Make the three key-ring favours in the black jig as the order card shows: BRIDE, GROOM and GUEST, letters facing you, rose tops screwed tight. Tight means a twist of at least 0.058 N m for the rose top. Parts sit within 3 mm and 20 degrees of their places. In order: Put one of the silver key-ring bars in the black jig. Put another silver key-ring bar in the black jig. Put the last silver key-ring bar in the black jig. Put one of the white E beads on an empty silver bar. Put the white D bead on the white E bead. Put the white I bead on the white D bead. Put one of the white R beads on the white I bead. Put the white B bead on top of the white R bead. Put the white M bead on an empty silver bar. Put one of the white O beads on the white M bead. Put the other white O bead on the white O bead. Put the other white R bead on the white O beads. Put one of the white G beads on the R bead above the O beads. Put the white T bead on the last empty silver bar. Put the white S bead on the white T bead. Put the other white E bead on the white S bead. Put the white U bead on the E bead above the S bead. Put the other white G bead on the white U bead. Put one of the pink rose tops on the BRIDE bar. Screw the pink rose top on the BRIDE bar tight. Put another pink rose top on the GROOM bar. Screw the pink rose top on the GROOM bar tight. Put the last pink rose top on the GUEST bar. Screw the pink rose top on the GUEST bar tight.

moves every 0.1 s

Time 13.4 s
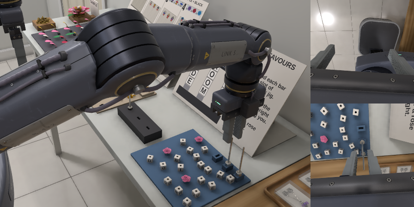C534 R543632403500600500585500552020e488552351 L414601449500600500542500409110e343509447

R499532500500500500500
R499527500
R500518499
R499509499
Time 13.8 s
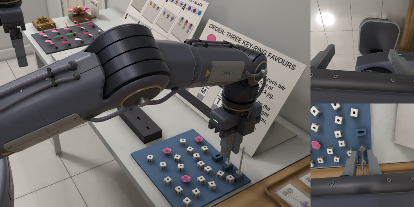C534 R543642403500600500585500552020e490557352 L414601449500600500542500409110e343509447

hold
hold
R500499499500500500480
hold
hold
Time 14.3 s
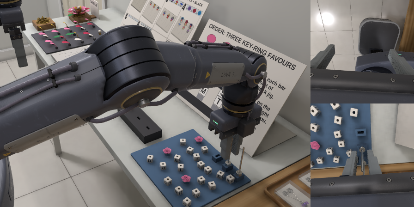C534 R543643403500600500585500552020e490557352 L414601449500600500542500409110e343509447

R499499500
hold
hold
hold
hold
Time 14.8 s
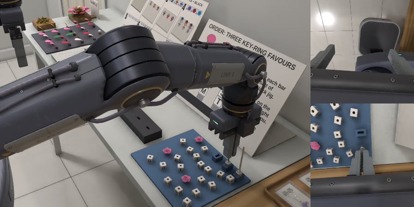C534 R543643403500600500585500552003e490557352 L414601449500600500542500409110e343509447

R499491499
R497484501500501500500
R488482508500508500500e496489501
R477485517500517500500e494487504
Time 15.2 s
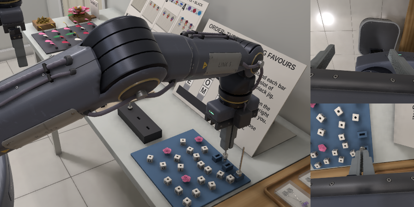C534 R540637406500600500590500545003e489554352 L414601449500600500542500409110e343508447

R469489524500524500500e490484511
R463494530500529500500
R462497530500531500500
R462498530500531501500
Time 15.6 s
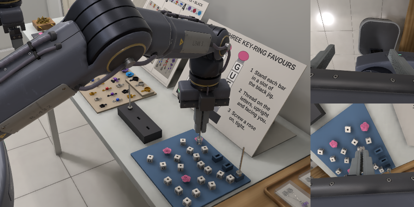C534 R525635418500600500600500503003e483547358 L414601449500600500542500409110e343509447

R461498531500532501500
R461499531500531500500
R460499530500531500500
R461499530500532500500
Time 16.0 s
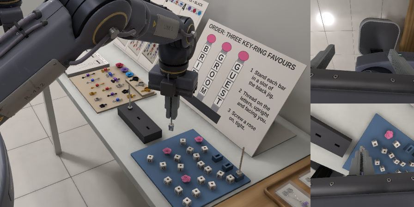C534 R508635432500600500590500457003e476542368 L414601449500600500542500409110e343509447

R461500530500531500500
R462499529500530500500
R465499527501528500500
R470499523501525500500
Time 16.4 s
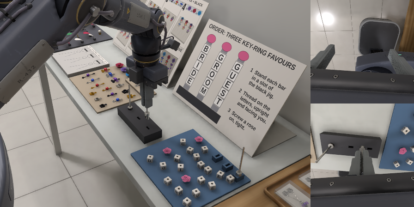C534 R492635444500600500564500423003e467540379 L414601449500600500542500409110e343509447

R479499515500517500500
R487499509500510500500
R493500504
R498499500500502500500
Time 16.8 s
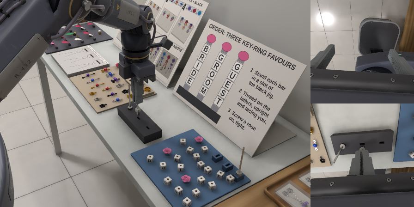C534 R487635448500600500553500415003e462540383 L414601449500600500542500409110e343509447

R500499499
hold
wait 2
R500500499
R501502499
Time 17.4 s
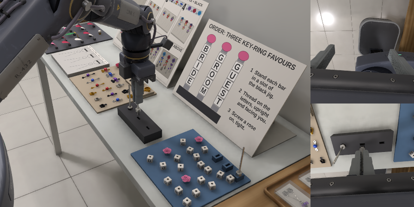C534 R487635448500600500552500415003e462540383 L414601449500600500542500409110e343509447

R501504499
R500505499
R500505499
R500505499
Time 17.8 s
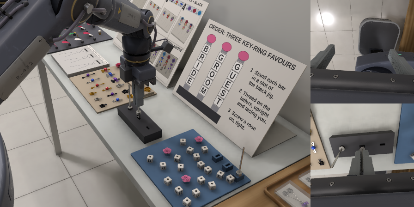C534 R488638448500600500552500415003e463541384 L414601449500600500542500409110e343509447

R500505499501500500500
R499505499
R499505499
R500507499
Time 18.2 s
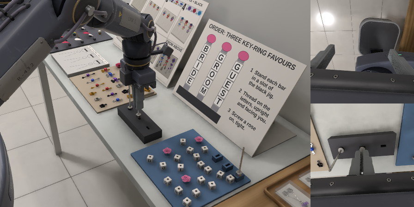C534 R488640448500600500552500415003e463542385 L414601449500600500542500409110e343509447

R500505499
hold
hold
R500500499500500500517
hold
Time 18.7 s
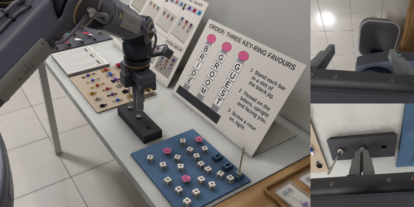C534 R488641448500600500552500415003e464543385 L414601449500600500542500409110e343509447

hold
hold
hold
hold
R499498499
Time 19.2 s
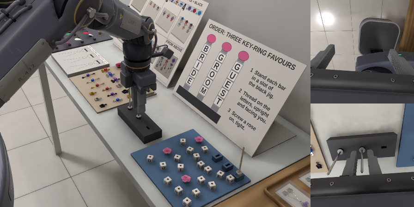C534 R488641448500600500552500415020e464543385 L414601449500600500542500409110e343509447

R499490499
R499480499
R500465499
R501454497500498500500e497482487
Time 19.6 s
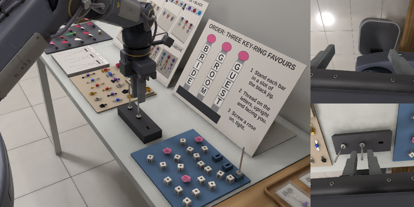C534 R488630448500600500553500415020e462539383 L414601449500600500542500409110e343509447

R511457488500491500500e504484481
R523469477500483500500
R533485469500476500500
R538497465500471500500
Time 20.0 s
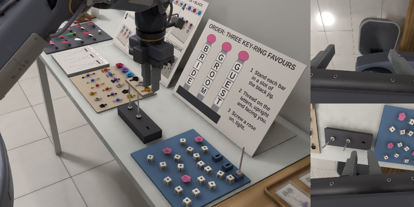C534 R499620438500600500574500433020e466534373 L414601449500600500542500409110e343508447

R541504463500469500500
R540505463500470500500
R539504463500470500500
R540504463500469499500
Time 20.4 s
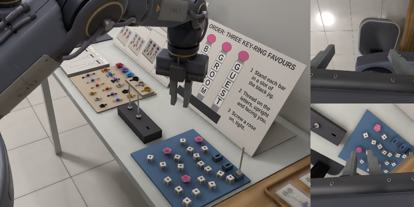C534 R516622423499600500596501473020e475537362 L414601449500600500542500409110e343508447

R541504463500469499500
R540505463500469500500
R540505463500469500500
R539504464500470499500
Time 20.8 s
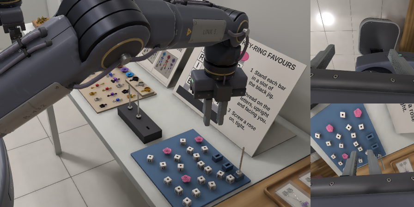C534 R534624407500600500598500518020e483543352 L414601449500600500542500409110e343508447

R536504467500472499500
R534504469500474499500
R524503477500481500500
R514501486500488500500
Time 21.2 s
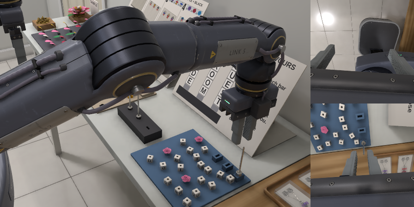C534 R547626396499600501587500550020e488550347 L414601449500600500542500409110e343508447

R507500493
hold
hold
hold
hold
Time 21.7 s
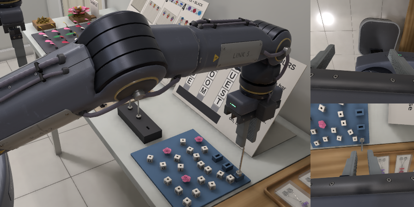C534 R548626395500600500585500552020e488551347 L414601449500600500542500409110e343508447

R498508500
R498519500500499499500
R498530499
R499533499500500500500
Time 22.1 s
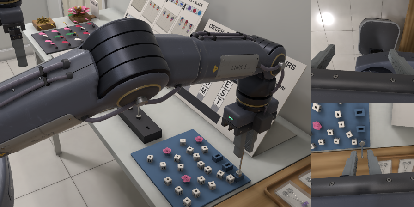C534 R548635395500600500585500553020e489553347 L414601449500600500542500409110e343508447

R499528500
R499518500
R499509499
R499502499
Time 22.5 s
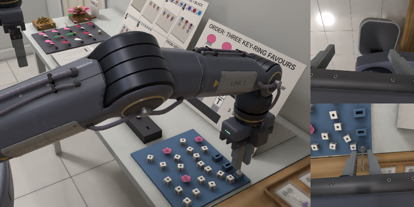C534 R548642395500600500585500552020e491558348 L414601449500600500542500409110e343508447

hold
R499499500500500500480
hold
hold
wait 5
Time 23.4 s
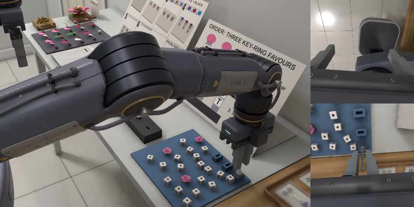C534 R548642395500600500585500552007e491558348 L414601449500600500542500409110e343508447

hold
hold
hold
hold
R499491499
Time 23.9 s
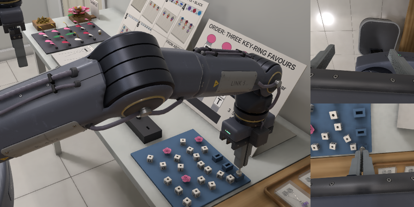C534 R548642395500600500585500552003e491558348 L414601449500600500542500409110e343508447

R497484501500502500500
R486482510500511500500
R474485519500521500500e492482505
R464489527500528500500e489480509
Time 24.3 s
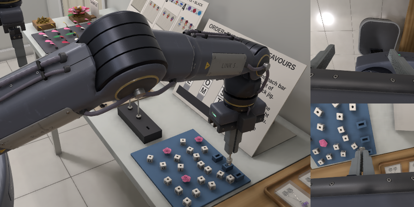C534 R541636401500600500595500533003e488551348 L414601449500600500542500409110e343508447

R460494531500533500500e487481515
R458497533500535500500
R456498533500537500500
R456499532500536500500
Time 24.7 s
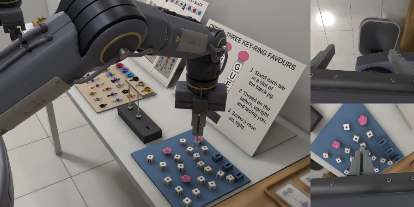C534 R522635415501600500598499480003e482543356 L414601449500600500542500409110e343508447

R456499533500536501500
R457499533500536501500
R458500532500535500500
R461500530500533500500
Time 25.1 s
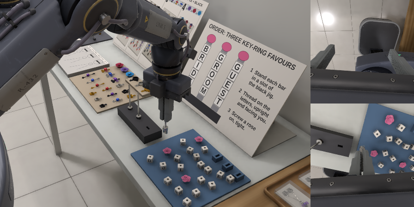C534 R504635429500600499575499434003e473538368 L414601449500600500542500409110e343508447

R465499526501529500500
R474499519501522500500
R484499511500514500500
R493499504
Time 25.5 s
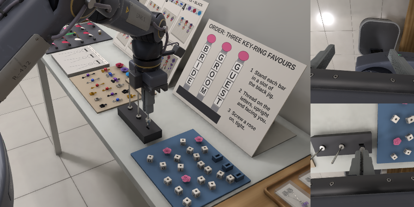C534 R494635437500600500553500415003e466536376 L414601449500600500542500409110e343508447

hold
R499499499501501500500
hold
R500499499500500500500
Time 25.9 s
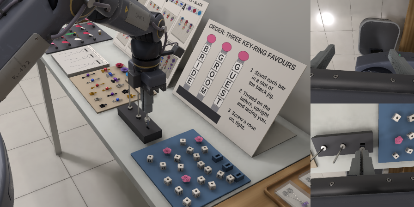C534 R494635437500600500552500415003e466536376 L414601449500600500542500409110e343508447

hold
hold
hold
R500502499
R501504499
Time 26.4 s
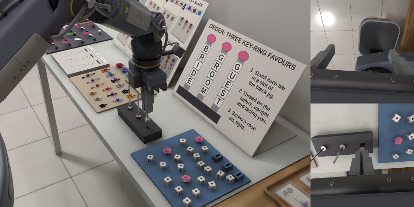C534 R494635437500600500552500415003e466536376 L414601449500600500542500409110e343508447

R501505498
R500505498
R499505499
R499505499
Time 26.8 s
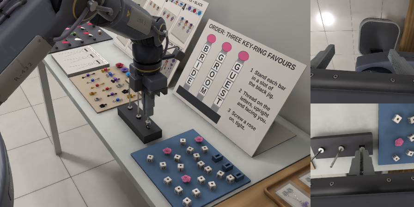C534 R495637437500600500552500415003e467537376 L414601449500600500542500409110e343508447

R499505499
R500505499
R500505499
R500505499
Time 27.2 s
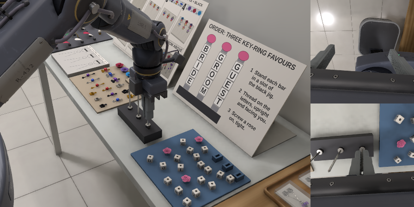C534 R495640437500600500552500415003e467539377 L414601449500600500542500409110e343508447

R499503499
hold
R499501499
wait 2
R500499499
hold
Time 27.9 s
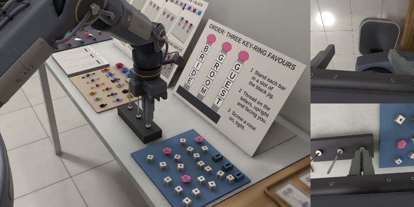C534 R495641437500600500552500415003e467539377 L414601449500600500542500409110e343508447

hold
hold
R499500499500500499517
hold
R499501499500500500500
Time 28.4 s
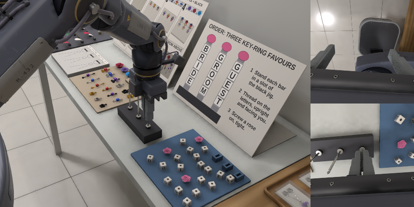C534 R495641437501600500552500415003e467539378 L414601449500600500542500409110e343508447

hold
hold
hold
R500496499
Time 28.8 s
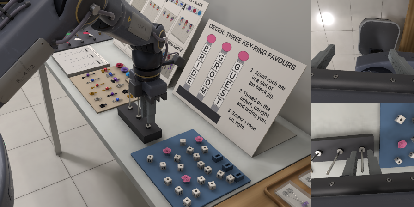C534 R495641437500600500552500415020e467539378 L414601449500600500542500409110e343508447

R500488499
R499477499
R499462499
R502457495500497500500
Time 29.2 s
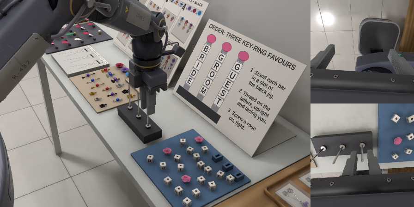C534 R494635437500600500552500415020e465535375 L414601449500600500542500409110e343508447

R511469485500490500500
R519491473500482500500
R526507465500476500500
R528516461500473500500
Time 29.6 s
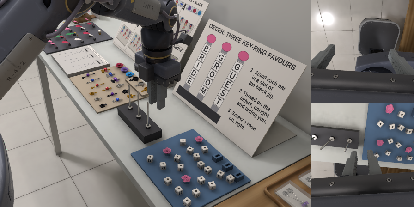C534 R502626427500600500571500430020e469531366 L414601449500600500542500409110e343508447

R529521459500471500500
R528521460500472500500
R528520461500472500500
R528519461500472500500
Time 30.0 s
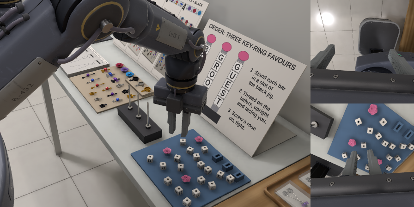C534 R513634412500600500592500460020e477536355 L414601449500600500542500409110e343508447

R529521459500472500500
R528520460500473499500
R525518465500475499500
R522515470500478500500
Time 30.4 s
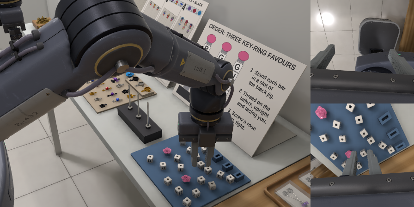C534 R527644394500600500600500505020e484542344 L414601449500600500542500409110e343508447

R516511478500484500500
R508506487500491500500
R503502495500496499500
hold
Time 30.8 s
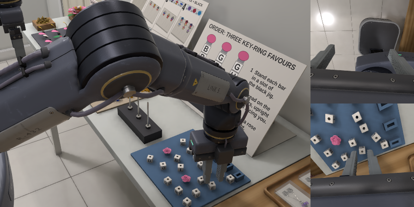C534 R532647388500600500598500521020e487546340 L414601449500600500542500409110e343508447

hold
R499505500
R498511500500500500500
R499512500
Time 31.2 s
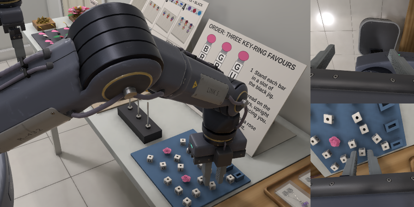C534 R532650388500600500598500522020e487547340 L414601449500600500542500409110e343508447

R499510499
hold
R499501499
hold
R500499500500500500487
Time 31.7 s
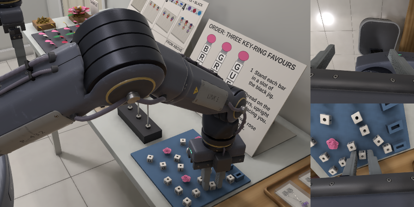C534 R532653388500600500598500522020e488548341 L414601449500600500542500409110e343508447

hold
R499500500
hold
hold
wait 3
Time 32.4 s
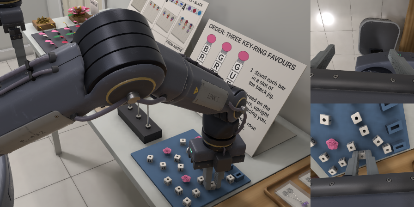C534 R532653388500600500598500522013e488548341 L414601449500600500542500409110e343508447

R499491500
R498481501
R496467505500502500500
R492458509500505500500
